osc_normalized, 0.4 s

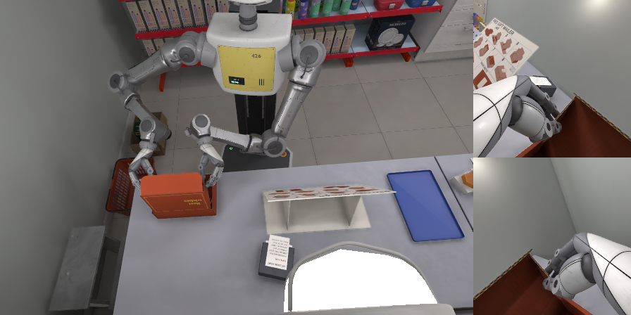R 601 -323 996, 67 52 -52, 62 -78 2, 4, tips 17 43 134, 25 65 137, 7 61 136, -11 55 130. L 555 -106 996, 82 -23 -52, -28 -96 -1, 4, tips 17 -41 134, 24 -63 137, 7 -60 136, -11 -53 130. Base. Camera 952 156 1886, -50 -15 -85, -17 98 -7

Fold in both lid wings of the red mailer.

[-0.200, -0.046, -0.163, 0.078, -0.103, -0.212, 1.00, -0.007, -0.029, 0.019, 0.002, 0.014, 0.006, -0.002, 0.012, 0.008, 0.000, 0.000, 0.000, -0.195, -0.035, -0.170, -0.045, -0.127, -0.011, 1.00, -0.001, 0.027, 0.014, 0.004, -0.015, 0.008, -0.001, -0.008, 0.002, 0.000, 0.000, 0.000, 0.000, 0.000, 0.000]
